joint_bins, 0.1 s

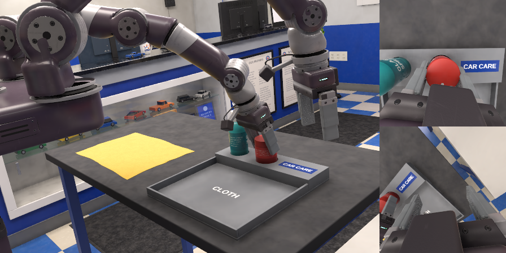R joints 27 42 21 78 1 34 -1, 495 -405 190, 9 -4 -100, -44 -90 -1, 94. L joints -41 80 12 36 -21 36 52, 554 -180 77, 35 -3 -94, -7 -100 0, 58. Torso joints 838. Base. Camera -121 -907 451, 50 82 -29, 83 -55 -12

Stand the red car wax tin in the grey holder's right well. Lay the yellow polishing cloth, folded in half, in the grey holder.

128 128 128 128 128 128 128 255 128 132 127 125 128 128 128 133 128 128 128 128
